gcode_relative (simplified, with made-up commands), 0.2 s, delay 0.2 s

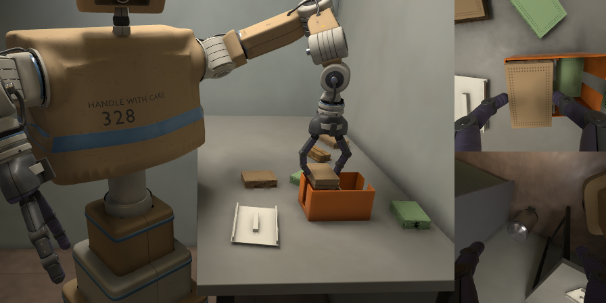R 375 -312 177, 41 17 -90, -87 38 -33, 126, tips 0 -72 146, 0 72 147. L 378 339 118, 0 0 -100, 62 78 0, 57, tips 0 37 146, 0 -37 147. Base. Camera 865 -462 533, -67 64 -38, 68 73 3

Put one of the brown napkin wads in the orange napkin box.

T2 G91 G1 X0.2 Y0.5 Z-27.4 A0.0 B0.0 C0.0 S41.8
T2 M100 (thumb) 0.0 -1.2 0.0
T2 M100 (index) 0.0 1.7 0.1
